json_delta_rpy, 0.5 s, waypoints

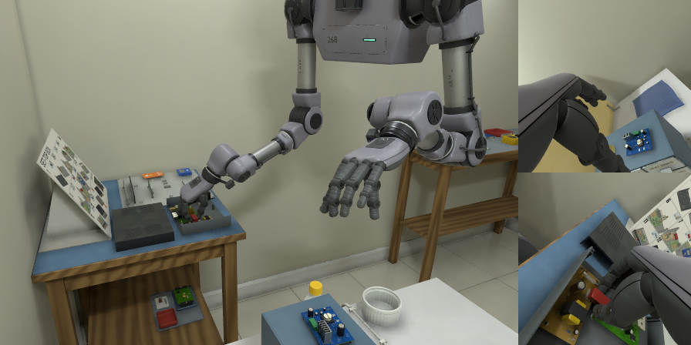R 413 -310 23, -5 -19 -98, 97 -24 0, 13, tips 14 32 124, 22 59 124, 5 60 125, -12 42 56, -28 40 51. L 438 314 294, 35 14 -93, -94 10 -34, 96, tips 15 12 123, 26 -105 124, 5 -106 125, -16 -106 122, -40 -102 103. Base. Camera 915 654 566, -59 -73 -34, -78 62 1

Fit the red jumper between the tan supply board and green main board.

{"right": {"position": {"x": -1.1, "y": 0.8, "z": 11.3}, "rotation": {"roll": 3.8, "pitch": -0.7, "yaw": 0.0}, "grip": 0.25, "thumb": {"thumb_x": 0.1, "thumb_y": -4.5, "thumb_z": -0.1}, "index": {"index_x": 1.0, "index_y": 6.5, "index_z": 0.0}, "middle": {"middle_x": 0.0, "middle_y": 5.1, "middle_z": 0.2}, "ring": {"ring_x": 0.2, "ring_y": -0.4, "ring_z": 0.2}, "little": {"little_x": 0.4, "little_y": -0.7, "little_z": 0.7}}, "left": {"position": {"x": -0.3, "y": 0.2, "z": -0.1}, "rotation": {"roll": 0.3, "pitch": -0.2, "yaw": -0.6}, "thumb": {"thumb_x": 0.0, "thumb_y": -0.1, "thumb_z": 0.0}, "index": {"index_x": 0.0, "index_y": 0.1, "index_z": 0.0}, "middle": {"middle_x": 0.0, "middle_y": 0.1, "middle_z": 0.0}}, "base": {"forward": 0.1, "left": -0.2, "turn_left": 0.0}}
